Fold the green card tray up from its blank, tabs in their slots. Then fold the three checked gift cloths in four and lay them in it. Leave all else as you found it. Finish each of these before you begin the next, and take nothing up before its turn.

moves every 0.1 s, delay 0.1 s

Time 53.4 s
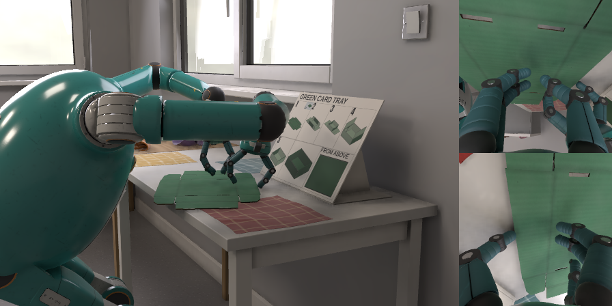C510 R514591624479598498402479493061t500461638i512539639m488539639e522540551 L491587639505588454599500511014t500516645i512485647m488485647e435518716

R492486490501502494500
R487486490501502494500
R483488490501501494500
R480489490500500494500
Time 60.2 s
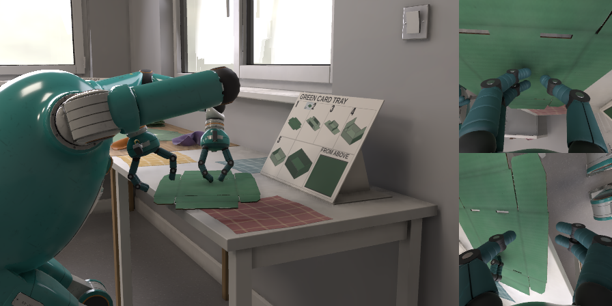C510 R452588607537593502407537497061t500461638i512539639m488539639e496521574 L490592638502588453600500504014t500516645i512485646m488485647e429524708

R502509496 L500505501
R502510495
R502509495 Li500499502
R503508496
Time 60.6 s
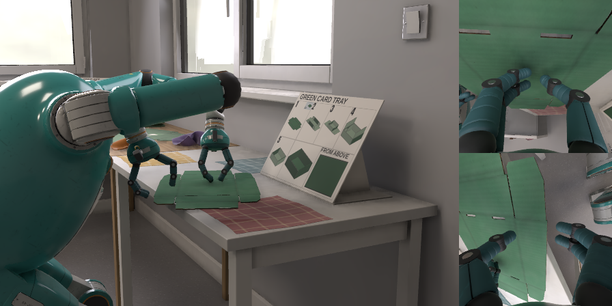C510 R453592605537593501407537496061t500461638i512539639m488539639e497523573 L490592638502588453600500504014t500516645i512486646m488485647e429524708

R504508497
R507507498 L501505501
R510504500
R511502501
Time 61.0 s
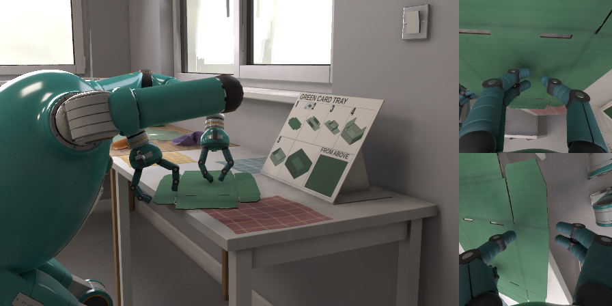C510 R455595604537593501407537496061t500461638i512539639m488539639e498526572 L490592638502588453600500504014t500516645i512485647m488485647e429524708

R510501501 L500505500i500499501
R509501501
R508500501
hold
